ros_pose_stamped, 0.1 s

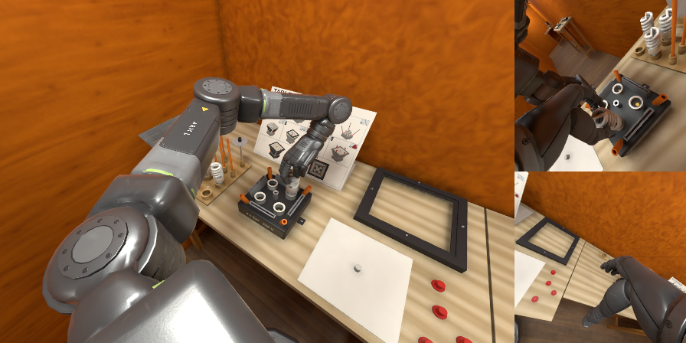R 392 -257 1212, 0 0 -100, 100 0 0, 96, tips 15 -12 123, 21 106 124, 4 106 125, -13 107 122, -28 104 102. L 446 312 951, 0 -1 -100, 99 -14 0, 35, tips 15 -21 124, 24 -70 125, 6 -71 125, -10 -43 56, -22 -42 51. Base. Head 46 42. Camera 67 61 1396, 48 53 -69, 72 -69 -3
right_pose: {position: {x: 0.3925, y: -0.2567, z: 1.2120}, orientation: {x: -0.707, y: -0.707, z: 0.001, w: 0.002}}
right_gripper: {position: 0.0960}
right_thumb: {thumb_x: 0.0149, thumb_y: -0.0120, thumb_z: 0.1231}
right_index: {index_x: 0.0211, index_y: 0.1056, index_z: 0.1242}
right_middle: {middle_x: 0.0039, middle_y: 0.1063, middle_z: 0.1253}
right_ring: {ring_x: -0.0126, ring_y: 0.1067, ring_z: 0.1216}
right_little: {little_x: -0.0281, little_y: 0.1044, little_z: 0.1022}
left_pose: {position: {x: 0.4459, y: 0.3122, z: 0.9513}, orientation: {x: 0.754, y: 0.657, z: -0.002, w: 0.004}}
left_gripper: {position: 0.0349}
left_thumb: {thumb_x: 0.0148, thumb_y: -0.0207, thumb_z: 0.1240}
left_index: {index_x: 0.0236, index_y: -0.0704, index_z: 0.1248}
left_middle: {middle_x: 0.0059, middle_y: -0.0709, middle_z: 0.1251}
left_ring: {ring_x: -0.0100, ring_y: -0.0431, ring_z: 0.0560}
left_little: {little_x: -0.0220, little_y: -0.0422, little_z: 0.0510}
base: {forward: 0.0000, left: 0.0000, turn_left: 0.000}
head: {pan: 0.810, tilt: 0.740}

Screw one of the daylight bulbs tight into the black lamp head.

right_pose: {position: {x: 0.3925, y: -0.2568, z: 1.2119}, orientation: {x: -0.707, y: -0.707, z: 0.000, w: 0.002}}
left_pose: {position: {x: 0.4462, y: 0.3115, z: 0.9512}, orientation: {x: 0.763, y: 0.647, z: -0.003, w: 0.003}}
left_gripper: {position: 0.0335}
left_thumb: {thumb_x: 0.0148, thumb_y: -0.0197, thumb_z: 0.1240}
left_index: {index_x: 0.0236, index_y: -0.0714, index_z: 0.1248}
left_middle: {middle_x: 0.0059, middle_y: -0.0719, middle_z: 0.1251}
left_ring: {ring_x: -0.0101, ring_y: -0.0432, ring_z: 0.0558}
left_little: {little_x: -0.0216, little_y: -0.0423, little_z: 0.0511}
base: {forward: -0.0001, left: 0.0000, turn_left: 0.000}
